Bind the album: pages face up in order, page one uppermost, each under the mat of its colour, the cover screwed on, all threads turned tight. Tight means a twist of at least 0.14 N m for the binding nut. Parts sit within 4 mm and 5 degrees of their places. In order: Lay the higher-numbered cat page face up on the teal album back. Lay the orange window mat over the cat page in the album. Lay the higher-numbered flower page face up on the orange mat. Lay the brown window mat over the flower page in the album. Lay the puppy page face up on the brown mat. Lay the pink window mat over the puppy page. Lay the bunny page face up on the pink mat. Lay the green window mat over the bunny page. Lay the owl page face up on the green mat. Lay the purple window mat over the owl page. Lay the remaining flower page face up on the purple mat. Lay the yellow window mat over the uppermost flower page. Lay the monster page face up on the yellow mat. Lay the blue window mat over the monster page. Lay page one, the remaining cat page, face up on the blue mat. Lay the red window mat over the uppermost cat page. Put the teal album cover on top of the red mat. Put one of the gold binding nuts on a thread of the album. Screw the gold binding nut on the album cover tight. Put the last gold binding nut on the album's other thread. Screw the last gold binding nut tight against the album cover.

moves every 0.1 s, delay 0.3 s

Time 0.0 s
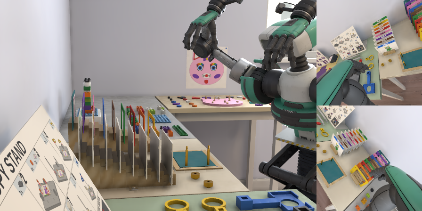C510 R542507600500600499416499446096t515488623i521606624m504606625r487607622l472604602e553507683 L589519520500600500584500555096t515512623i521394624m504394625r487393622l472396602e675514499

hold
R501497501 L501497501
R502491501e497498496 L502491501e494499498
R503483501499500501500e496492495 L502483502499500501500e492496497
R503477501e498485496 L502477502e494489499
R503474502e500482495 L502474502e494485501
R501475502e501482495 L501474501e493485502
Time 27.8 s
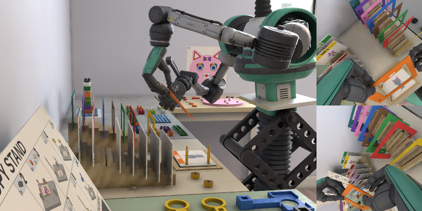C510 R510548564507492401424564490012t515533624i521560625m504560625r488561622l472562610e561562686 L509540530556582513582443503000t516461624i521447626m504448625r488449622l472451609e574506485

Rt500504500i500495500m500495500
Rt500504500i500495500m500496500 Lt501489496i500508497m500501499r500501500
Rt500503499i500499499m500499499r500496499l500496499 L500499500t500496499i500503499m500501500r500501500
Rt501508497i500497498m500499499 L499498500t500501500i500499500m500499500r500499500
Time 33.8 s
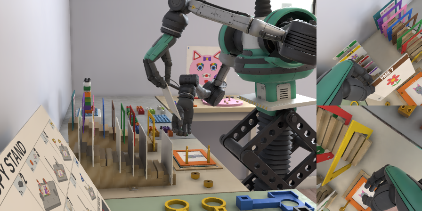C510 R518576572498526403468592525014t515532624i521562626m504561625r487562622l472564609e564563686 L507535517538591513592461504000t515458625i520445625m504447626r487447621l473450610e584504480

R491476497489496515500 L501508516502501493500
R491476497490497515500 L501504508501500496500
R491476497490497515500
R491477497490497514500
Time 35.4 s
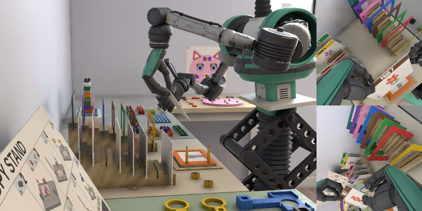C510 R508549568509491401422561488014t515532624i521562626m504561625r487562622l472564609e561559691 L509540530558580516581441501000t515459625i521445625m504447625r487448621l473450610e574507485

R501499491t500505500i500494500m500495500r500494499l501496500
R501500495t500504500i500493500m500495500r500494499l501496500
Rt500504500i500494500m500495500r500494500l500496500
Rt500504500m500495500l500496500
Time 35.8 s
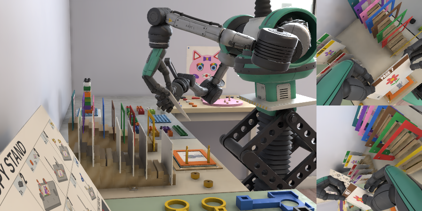C510 R508548562510491401420559487007t515535624i521557626m504558625r487558622l472561609e560562685 L509541530558580516581441501000t515459625i521445625m504447625r487448621l473450610e574507485

Rt500503498i500496498m500499499r500494500l500494500 Lt499487495i499508497m501505497
Rt501510496i499494497m500499498r500496499l500493500 L500499500t500496499i500503499m500502499
Rt502517493i499491496m500498498r501497499 L499498500t500501500i500499500m500499500r500499500l500499500
Rt502518493r501497499 L497496499t500501500i500499500m500499500r500498500l500498500
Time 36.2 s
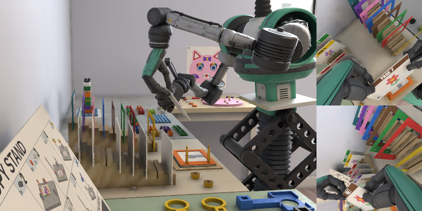C510 R508548561510491401420559487000t515537625i521553626m504553626r487552622l472556609e560562685 L509540530558580516581441501000t515459625i521445625m504447625r487448621l473450610e574507485

Ri499490496m500498499r501498499 L495493499t500502500i500498500m500498500r500497500l500497500
R502501501501500498500t501516494m500497499 L491489499500500501500t500502500i500498500m500498500r500497500l500497500
R504503501502500495500r500497499 L486487501499499503500t500507500i500495500m500494500r500494500l500495500
R508508501503501490500i500489496r500499499 L479492510497499508500t500507499i500495500m500494500r500494501l499490500
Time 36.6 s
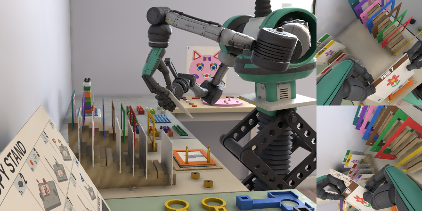C510 R508548561510491401420559487000t516539624i521553626m504552624r487550622l472550609e560562685 L508539530558580516581441501002t515461625i521443626m504445625r487446621l473449609e573506486

R511511502505502486500e503502499 L474499519496498514500i500497500r500495501l500495499
R512513502506502484500 L473506524495498516500i500500499l500493500
R512513502506501483500 L475509525495497517500i500501500
R512513502505501483500 L476511526495497517500r500499500
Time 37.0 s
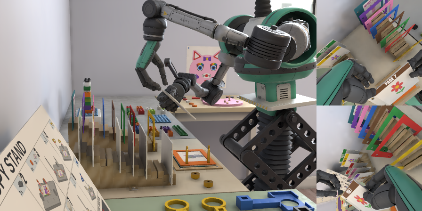C510 R511551562508494400427568490000t515539624i521553626m504552624r487550622l472550609e562563684 L500536532551585514586448504013t515467625i521438626m504439625r487440621l472441609e568506488

R512513502505501483500 L476511526495497517500e491503507
R512514502506501483500 L475512525495497517500
R512513502506501483500 L475511525495498518500
R512514502506502483500 L476512526495498518500
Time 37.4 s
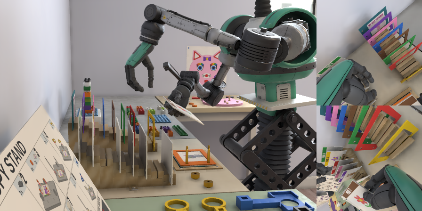C510 R516557562504500400446584498000t515539624i521552626m504552624r487550621l472550609e563564683 L488540543528596509595471510015t515468624i521438626m504438625r487438622l473436609e563508492

R511515502506502484500 L476512526496497517500
R510518502505501486500 L475512524496497516500
R509521501504500488500 L475512521496498515500
R506519501503500492500e501501501 L479513515496498512500
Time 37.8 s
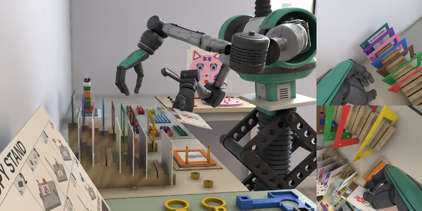C510 R521564563503508400469595506000t515539624i522552626m504552624r487550622l472550609e564565680 L477545554503600502599497515015t515468624i521439626m504438625r487438622l473436609e558511497

R502516500e501500503 L484513509498499507500
R500509500500500499500 L490508503499499503500
hold
L500500499500500501500
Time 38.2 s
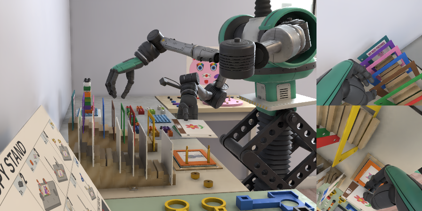C510 R524572564503512401484598512000t515539624i522552626m504552625r487550622l472550609e565565680 L466551561484599496597516517015t515468624i521439626m504438625r487438622l473436609e553515503

L501500500
hold
R500500500
R500504500501501498500 L500504499
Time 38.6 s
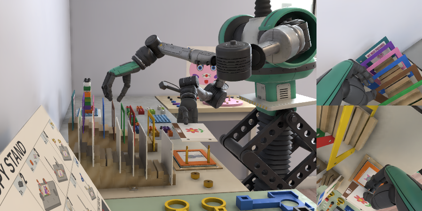C510 R524574564504512401484598511000t515539624i522552626m504552625r487550622l472550609e565565680 L464552562482598496597518517015t515468624i521439626m504438625r487438622l473436609e553515503

R501509500502502496500 L499509499
R501510500502502497500t501515495m500497498 L499512499
R500509500 L500513500t500498500i500503500m500503500r500503500l500503500
R500510500 L501512500t500496500i500506500m500505500r500505500l500506500e501502499
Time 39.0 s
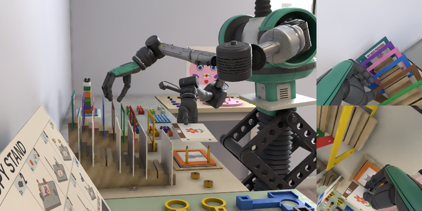C510 R524575564503513401487598513000t515539624i522552626m504552625r487550622l472550609e565566680 L464553562482598496597518517015t515468624i521439626m504438625r487438622l473436609e553516503

R500512500 L502509501t500496500i500506500r500505500e501500499
R500513500 L501505500t500496500i500506500m500505500r500506500l500506500
R500513500 L501502500t500496500i500506500m500505500r500506500l500506500
R501512500 Lt500496500m500505500r500506500
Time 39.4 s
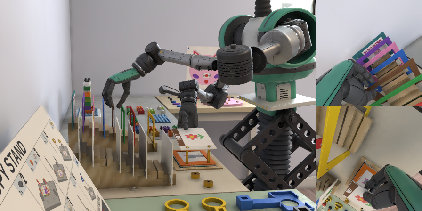C510 R524580564502514401489598514000t515539624i521552626m504552624r487550622l472550609e567566680 L464559561482598496597518517009t515466624i521442626m504442625r487441622l472440609e553518503

R500509500 Lt500496500m500504500
R500505501 L500500500t500495498i499505498m500501499r500502499l500505500
Lt501488496i499508497m501502498r501503499
Lt502483493i499510496m501503498r501504498
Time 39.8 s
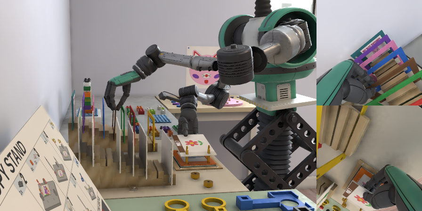C510 R524585564502514401488598514000t515539624i521552626m504552624r487550622l472550609e568566680 L465560562482598496597518517001t515463625i521447626m504447626r487447622l472446610e554518503

R500499500 Lr501503499
R500500500 L500499500i499511496m500504498
R500502499504500501500t500514494i499490496 L500492500501503498500i499510496
R500504499508501501500t500510496i499493497m501498499 L500483500502506496500t501485495
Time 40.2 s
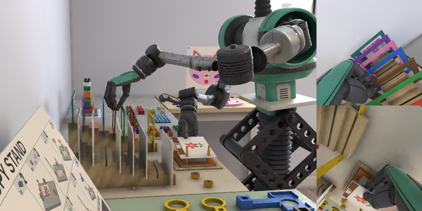C510 R524586564502514401488598514000t515539624i522552626m504552624r487550622l472550609e568566680 L465560562482598496597518517000t515461624i521448626m504447625r487448622l472451610e554518503

R500504500511501500500t500503499i500498499m500499500r500499500 L499467500502507495500t501486495
R501503501512501498500t500499500i500501500m500501500r500501500 L501455500502507494500m500503499
R500502502513501497500t500499500i500501500m499502500r500502500l500502500 L501448500502505496500r500502499
R499503503514501497500t500498500i500502500m500502500r500503500l500503500 L500446500e494475501
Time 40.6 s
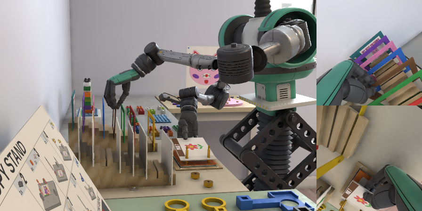C510 R524588564501522402488597522000t515538624i521552626m504552624r487550621l472550609e566567677 L464555562486599498598514512000t516461624i522448626m504448625r488449622l472451610e553515502

R499503505509501498500t500498500i500502500m500503500r500503500 L501445500e494474502
R498502508t500497500i500504500m500504500r500504500l500504500 L505448497500500498500e495476503
R498500511t500498500i500503500 L517463488501500492500
R498498513t500499500e499496514 L528481479502500487500
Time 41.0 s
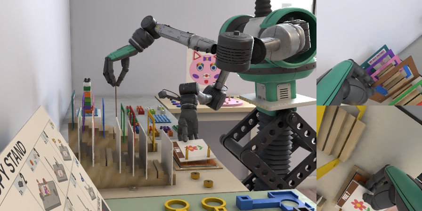C510 R524590565501540408492591540003t515536624i522555626m504554624r487553622l472552609e562566672 L465533561491600501599509507000t516461624i522448626m504448625r488449622l472451610e551505503

R497490514498499503500t500498500i500505500m500504501r500506500l500507500 L535502473503500483500
R494480515495498508500r500506500l500507500 L537516470503500482500
R492476513492497512500i499503499l500507500 L537524470503500481500
R492475510490496514500 L537525471503500481500
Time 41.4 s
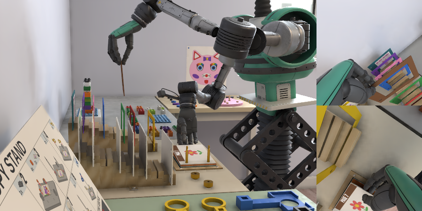C510 R523590570500540408492591540009t515534624i522558626m503558624r487556622l472556609e562565678 L473520556503600503600496507000t516461624i522448626m504448625r488449622l472451610e555500499

R493476507489496514500m500501500 L537525471503500481500
R493476505489497514500 L537525471503500482500
R493476504490497515500 L534524472503500483500
R492476502490497515500 L530521476503500484500
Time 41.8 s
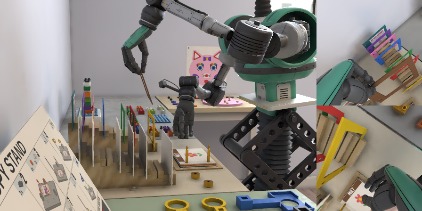C510 R519579575499529404474592528014t515532624i521562625m504561625r487562622l472564609e564562687 L490529543530595508595470506000t516461624i522448626m504448625r488449622l472451610e564504491

R491476499489497515500 L523515482502500488500e514500492
R491476497489497515500e499495509 L516510488501500492500
R490476495490496515500e497495506 L508505494
R490476493490496515500e496497502 L503502498
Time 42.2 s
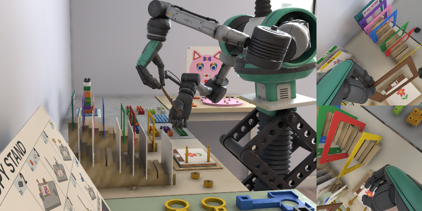C510 R516568576499514401453587513015t515532624i521562625m503561625r487562622l472564609e567560693 L505538533551585512585448504000t516461624i522448626m504448625r488449622l472451610e572506486

R489476491490497514500
R490478491491497513500 L500501500500500499500
R492481492492498510500
R494487494494498507500
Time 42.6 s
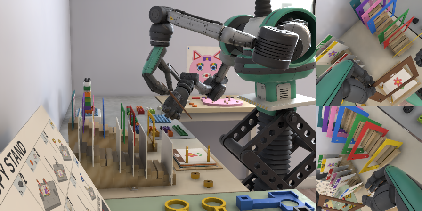C510 R512557573503499400434575497015t515532624i521562625m503562625r487562622l472564609e565559694 L508540530555582513583444504000t516461624i522448626m504448625r488449622l472451610e574506485

R497493497497499504500
hold
hold
hold
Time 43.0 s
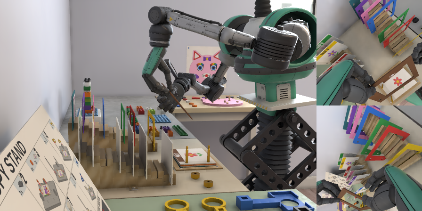C510 R509550570507490401424564488015t515532624i521562625m503562625r487562622l472564609e563559693 L508540530556582513582443504000t516461624i522448626m504448625r488449622l472451610e574506485

R504497496501501500500
R506494491503503501500
R505494487
R503496485t500502500i500499500m501497500r500497500l500498500
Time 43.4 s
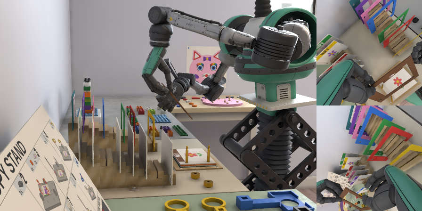C510 R509549569507491401424564489015t515532624i521562625m503562625r487562622l472564609e563560692 L508540530556582513582443504000t516461624i522448626m504448625r488449622l472451610e574506485

R501498487t500505500i500497500m501495500r500495500l500495500 L500499500
R500499490i500497500m500495500r500495500
Rt500504500i500496500m500495500r500495500l501495500
R501499499t500504500i500496500m500495500r500495500l501495500
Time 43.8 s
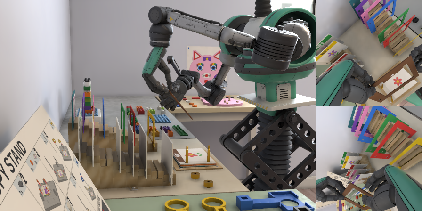C510 R510547564505493400423563492011t515534624i521561625m504559625r487559622l472562609e564563685 L508540530556582513582443504000t516461624i522448626m504448625r488449622l472451610e574506485

Rt500504500i500496500m500495500r500495500l500495500
Rt500504500i500496500m500496500l500496500 Lt500490496i499508497m500502499
Rt500499500i500496501m500500499 Lt500497499i500503499m500501500r500501500
Ri500496500m500501499 L499499500t500501500i500499500m500499500r500499500
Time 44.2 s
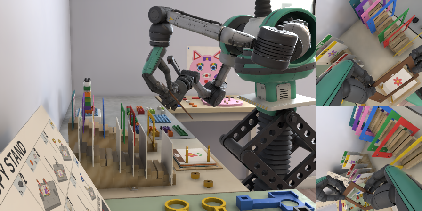C510 R511547562505493400423563492001t515538625i521556625m504553626r487553622l472555609e564564683 L508540530556582513582443504000t516461624i522448626m504448625r488449622l472451610e574506485

Rt500506498i500499499m500498499r500496500l500496500 L497496500t500501500m500498500r500498500l500498500
Rt500513496i500498498m500496499 L495492499t500501500i500498500m500498500r500497500l500497500
R501502500501501498500t501517494i500496497m500494498 L492488497500499501500t500502500i500498500m500497500r500497500l500496500
R503504501502501495500i499492497r501497499 L489487493499499503500t500506500i500493499m500493500r500493500l500494500
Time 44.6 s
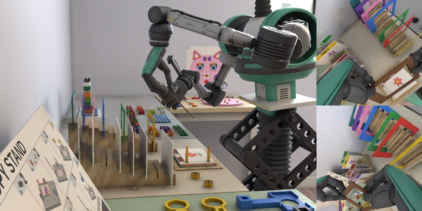C510 R511547562505493400423563492000t515537625i521553626m504553625r487551622l472552609e564564683 L508539530556582513582443504002t516463624i522447626m504447625r488448622l472451610e573506485

R507508501503500491500e499499500 L488494483498499508500t500506500i499491499m500493500r500491500l500488500
R509512501504501487500e499500500 L488502474497499513500t499503500i499494499r500493500l500491500
R511514501505501485500i500491496e501501497 L489509470496498516500t499500500i499498500l500493500
R511514501506501484500 L491512469496498517500
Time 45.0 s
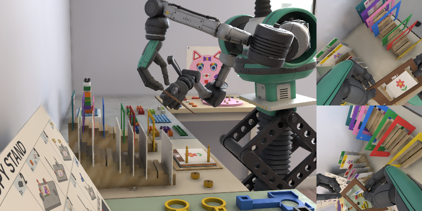C510 R512549563503495400428569494000t516541624i520555626m504551625r487548622l472549609e564564683 L503536526551585512585448505013t516468624i522440625m504441625r488441622l472443609e572504485

R510514502506501484500 L492513470496498517500
R510515502505501484500 L493513470495497516500
R510515502505500484500 L493513470495497516500
R510515501505500485500 L493513470496498516500
